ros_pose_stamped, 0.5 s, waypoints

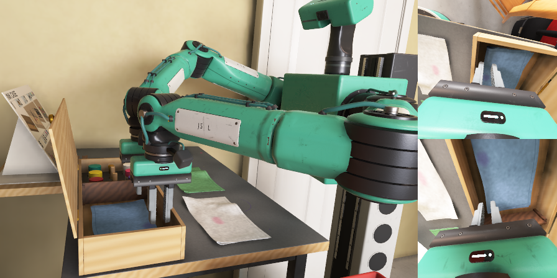R 609 115 67, -2 0 -100, 99 16 -2, 16. L 583 271 66, 0 -1 -100, 99 16 0, 18. Base. Camera 632 881 351, -22 -96 -20, -98 21 6
right_pose: {position: {x: 0.6092, y: 0.1148, z: 0.0668}, orientation: {x: -0.650, y: -0.760, z: 0.006, w: 0.006}}
right_gripper: {position: 0.0160}
left_pose: {position: {x: 0.5830, y: 0.2710, z: 0.0658}, orientation: {x: 0.649, y: 0.761, z: -0.004, w: 0.001}}
left_gripper: {position: 0.0176}
base: {forward: 0.0000, left: 0.0000, turn_left: 0.000}

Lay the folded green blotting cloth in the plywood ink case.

right_pose: {position: {x: 0.6126, y: 0.1138, z: 0.1181}, orientation: {x: -0.650, y: -0.760, z: 0.003, w: 0.003}}
right_gripper: {position: 0.0205}
left_pose: {position: {x: 0.5855, y: 0.2728, z: 0.1173}, orientation: {x: 0.649, y: 0.761, z: -0.002, w: 0.002}}
left_gripper: {position: 0.0222}
base: {forward: 0.0000, left: 0.0000, turn_left: 0.001}
